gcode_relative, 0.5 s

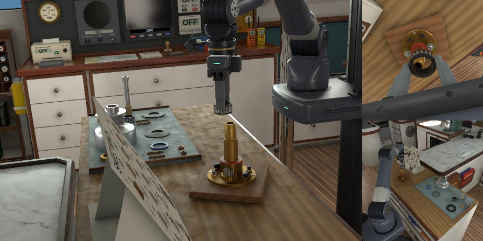R 495 437 1070, 0 -1 -100, -46 -89 1, 44. Base. Camera 784 1475 1368, -17 -94 -30, -98 19 -6

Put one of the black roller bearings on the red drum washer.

G91 G1 X-9.1 Y21.1 Z-14.4 A0.0 B0.2 C0.3 S38.3
